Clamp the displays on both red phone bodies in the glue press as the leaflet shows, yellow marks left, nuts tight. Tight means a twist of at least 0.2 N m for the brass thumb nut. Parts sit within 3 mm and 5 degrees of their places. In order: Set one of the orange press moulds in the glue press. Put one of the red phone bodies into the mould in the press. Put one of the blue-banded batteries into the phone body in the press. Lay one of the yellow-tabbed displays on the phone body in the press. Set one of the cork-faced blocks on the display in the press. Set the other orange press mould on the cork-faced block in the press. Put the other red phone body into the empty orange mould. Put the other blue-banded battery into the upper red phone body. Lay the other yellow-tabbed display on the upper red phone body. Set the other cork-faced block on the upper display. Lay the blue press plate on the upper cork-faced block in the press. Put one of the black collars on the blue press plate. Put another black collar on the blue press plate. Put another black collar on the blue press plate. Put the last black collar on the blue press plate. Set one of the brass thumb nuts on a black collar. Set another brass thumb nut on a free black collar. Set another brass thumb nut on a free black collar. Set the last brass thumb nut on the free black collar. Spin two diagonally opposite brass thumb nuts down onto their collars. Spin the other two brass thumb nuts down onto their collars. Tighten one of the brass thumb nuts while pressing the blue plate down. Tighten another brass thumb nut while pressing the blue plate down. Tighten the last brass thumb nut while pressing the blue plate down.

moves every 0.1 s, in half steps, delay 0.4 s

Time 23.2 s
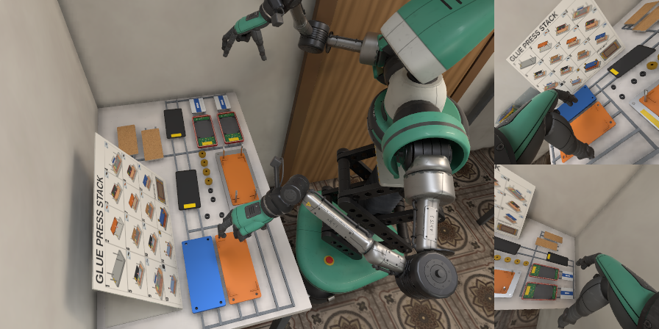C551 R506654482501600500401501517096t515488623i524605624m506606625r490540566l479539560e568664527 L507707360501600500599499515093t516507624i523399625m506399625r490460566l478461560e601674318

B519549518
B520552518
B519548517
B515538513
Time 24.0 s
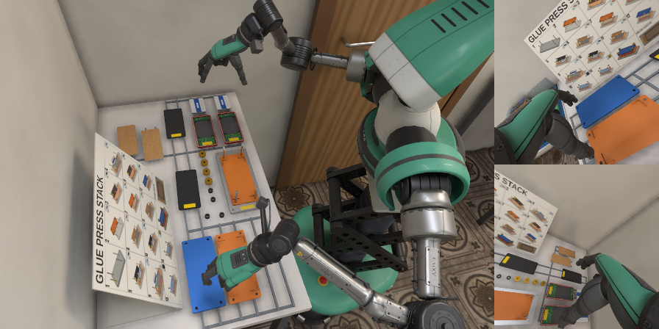C551 R489654448501600500401501510096t515488623i524605624m506606625r490540566l479539560e549664498 L498708327501600501598499521093t516507624i523399625m506399625r490460566l478461560e595674291

hold
hold
hold
hold
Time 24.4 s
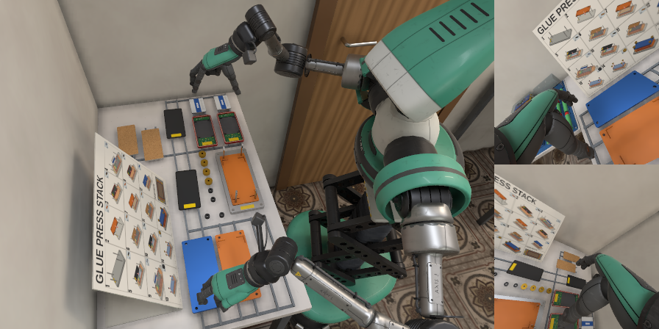C551 R486654441501600500400501509096t515488623i524605624m506606625r490540566l479539560e545664491 L497707320501600500597499523093t516507624i523399625m506399625r490460566l478461560e594674285

hold
hold
hold
R503514507500498500500t500501500i500497501m500499500e508504520
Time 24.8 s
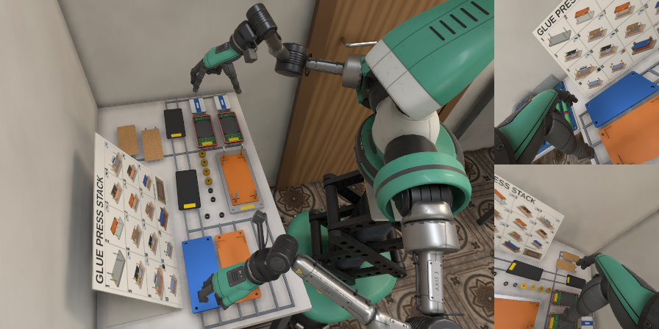C551 R486654441501600500400501509096t515488623i524605624m506606625r490540566l479539560e545664491 L497707320501600500597499523093t516507624i523399625m506399625r490460566l478461560e594674285

R505532517500496500500t500505501i500492501m500495500e518508542
R508554534500494500500i500493501e533512568
R511570547500490500500t500507501m500495500e546514585
R514582552500488500500t500502501m501500500e555528582
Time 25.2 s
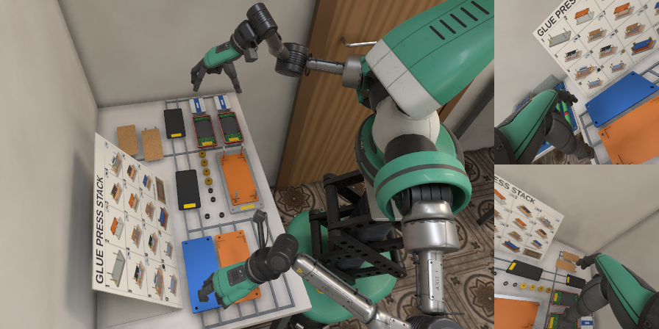C551 R486654442501600500400501509096t515488623i524605624m506606625r490540566l479539560e545664491 L497707320501600500597499523093t516507624i523399625m506399625r490460566l478461560e594674285

R514586552498488500500t500508502i500497501m500496501r500500499l500501499e560544569
R514586552498488500500t500501500i500500499m500498500r500500501
R514586552500488500500t500505501i500498500m500497500r500499500l500500499
R514588554500488500500t500512501i500494501m500494500r500500498l500500498
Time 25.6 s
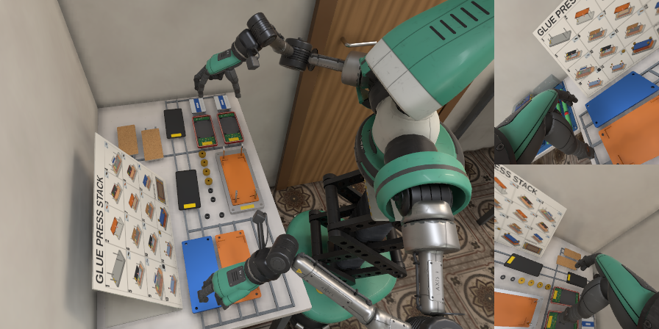C551 R488665448500600500400500504091t515493624i524598626m506601625r490540566l479539560e551666504 L497707320501600500597499523093t516507624i523399625m506399625r490460566l478461560e594674285

R514586554500488500500t500498499i500501500m500499500r500501500l500500501e569538544
R514586554500488500500r500500501l500500501e571530541
R512586551500490500500e572516539
R512586551500490502500
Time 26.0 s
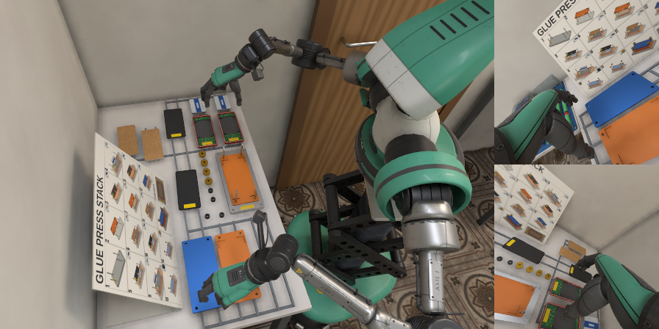C551 R491683459500600500400500495085t515498625i524596625m506599626r490540566l479539559e565675517 L497707320501600500597499523093t516507624i523399625m506399625r490460566l478461560e594674285

R514588552500488500500i500501500
R515584550500490500500
R511578545500492500500
R508560532500494500500
